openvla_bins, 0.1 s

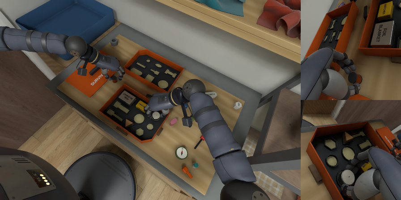R 25 64 648, -5 47 88, -100 -9 -1, 30, tips 16 24 124, 24 69 126, 6 68 125, -10 42 58, -22 41 53. L -176 -107 727, -4 45 89, -99 9 -10, 28, tips 15 -26 124, 24 -69 125, 6 -69 125, -10 -41 65, -21 -39 59. Base. Camera 642, 4 -46 -89

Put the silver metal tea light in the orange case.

128 128 128 128 128 128 72 128 126 128 128 130 128 128 130 129 128 128 128 128 128 128 128 128 128 128 128 128 54 128 127 128 128 129 128 128 129 128 128 128 128 128 128 128 128 128 128
